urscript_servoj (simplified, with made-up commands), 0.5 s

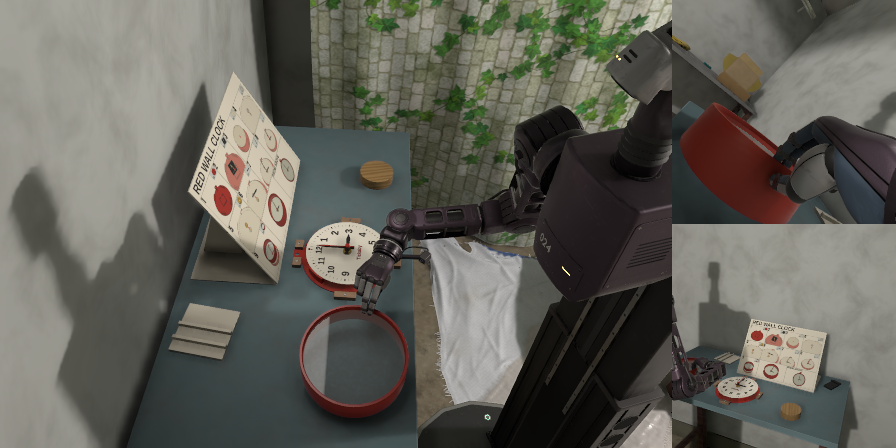R joints -21 18 18 99 100 -61 -89, 356 -195 89, 43 47 -77, 53 56 63, 7, tips 11 30 104, 20 49 105, 6 49 106, -8 35 48, -18 34 44. Torso joints 886. Base. Camera 634 483 1092, -20 -67 -72, -96 27 1
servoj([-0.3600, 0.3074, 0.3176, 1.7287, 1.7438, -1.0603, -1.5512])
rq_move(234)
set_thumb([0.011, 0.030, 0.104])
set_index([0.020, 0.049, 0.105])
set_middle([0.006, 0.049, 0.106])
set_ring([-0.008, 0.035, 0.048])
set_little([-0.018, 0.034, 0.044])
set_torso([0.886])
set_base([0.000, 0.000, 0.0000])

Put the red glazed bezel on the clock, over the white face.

servoj([-0.3882, 0.3370, 0.3372, 1.8545, 1.7307, -1.0441, -1.4309])
rq_move(255)
set_thumb([0.017, 0.052, 0.095])
set_index([0.017, 0.036, 0.100])
set_middle([0.004, 0.034, 0.098])
set_ring([-0.009, 0.036, 0.047])
set_little([-0.019, 0.035, 0.043])
set_base([0.000, 0.000, -0.0005])
